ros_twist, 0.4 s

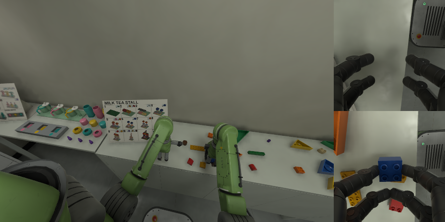R 430 -174 73, 0 0 -100, -100 4 0, 26, tips 18 -19 147, 18 23 147, -18 6 142, -18 -5 142. L 409 83 86, 0 0 -100, -100 -2 0, 43, tips 19 30 146, 18 -30 146, -18 -29 146, -18 29 146. Base. Camera 113 15 723, 71 13 -70, 18 -98 0

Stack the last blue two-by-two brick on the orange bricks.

right_twist: {linear: {x: 0.000, y: 0.000, z: 0.000}, angular: {x: 0.00, y: 0.00, z: 0.00}}
right_gripper: {position: 0.010}
right_thumb: {thumb_x: 0.000, thumb_y: 0.000, thumb_z: 0.000}
right_index: {index_x: 0.000, index_y: 0.000, index_z: 0.000}
right_middle: {middle_x: 0.000, middle_y: 0.000, middle_z: 0.000}
right_ring: {ring_x: 0.000, ring_y: 0.000, ring_z: 0.000}
left_twist: {linear: {x: 0.000, y: 0.000, z: 0.000}, angular: {x: 0.00, y: 0.00, z: 0.00}}
left_gripper: {position: 0.043}
left_thumb: {thumb_x: 0.000, thumb_y: 0.000, thumb_z: 0.000}
left_index: {index_x: 0.000, index_y: 0.000, index_z: 0.000}
left_middle: {middle_x: 0.000, middle_y: 0.000, middle_z: 0.000}
left_ring: {ring_x: 0.000, ring_y: 0.000, ring_z: 0.000}
cmd_vel: {linear: {x: 0.020, y: -0.273}, angular: {z: 0.001}}
